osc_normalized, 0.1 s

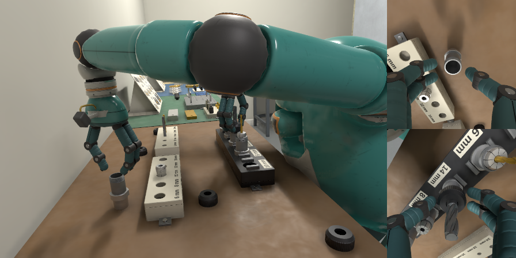R 275 -80 965, -2 -2 -100, 71 71 -2, 46, tips 0 -32 146, 12 31 147, -12 31 147. L 584 138 962, -1 1 -100, 91 -41 -1, 41, tips 0 29 146, 12 -29 147, -12 -28 147. Base. Camera 445 675 1175, -6 -96 -27, -99 8 -7

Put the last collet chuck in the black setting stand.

[0.000, 0.000, 0.000, 0.012, 0.006, 0.323, 0.43, 0.000, 0.000, 0.000, 0.000, 0.000, 0.000, 0.000, -0.006, 0.000, 0.000, 0.000, 0.000, 0.000, 0.000, 0.000, 0.36, 0.000, 0.000, 0.000, 0.000, 0.000, 0.000, 0.000, 0.000, 0.000, 0.000, 0.000, 0.000]
